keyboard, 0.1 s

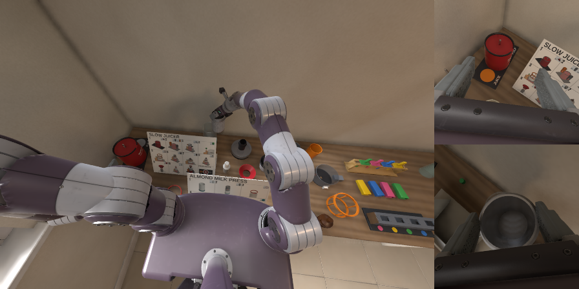R 5 626 631, -41 80 44, 74 1 67, 86. L -464 536 238, -32 53 79, 93 1 37, 94. Base. Camera 949, 0 84 54, 100 0 0

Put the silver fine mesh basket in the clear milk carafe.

R> a15 f1 w5 x10
